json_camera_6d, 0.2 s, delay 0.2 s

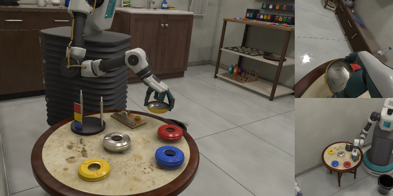R 46 32 1087, -5 92 38, 97 14 -20, 91, tips 15 -7 124, 23 99 126, 6 99 126, -10 43 56, -22 42 50. Base. Camera 1030, 6 -92 -38
{"arm": {"position": [0.046, 0.032, 1.087], "rotation": [0.240, -0.357, 0.903, 0.969, 0.138, -0.203], "gripper": 0.091, "thumb": [0.015, -0.007, 0.124], "index": [0.023, 0.099, 0.126], "middle": [0.006, 0.099, 0.126], "ring": [-0.010, 0.043, 0.056], "little": [-0.022, 0.042, 0.050]}, "base": [0.000, 0.000, 0.000]}

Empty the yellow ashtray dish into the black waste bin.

{"arm": {"position": [0.041, 0.041, 1.063], "rotation": [0.274, -0.352, 0.895, 0.960, 0.152, -0.234], "gripper": 0.076, "thumb": [0.017, 0.016, 0.126], "index": [0.022, 0.085, 0.128], "middle": [0.007, 0.090, 0.126], "ring": [-0.010, 0.042, 0.056], "little": [-0.022, 0.042, 0.051]}, "base": [0.000, 0.000, 0.000]}
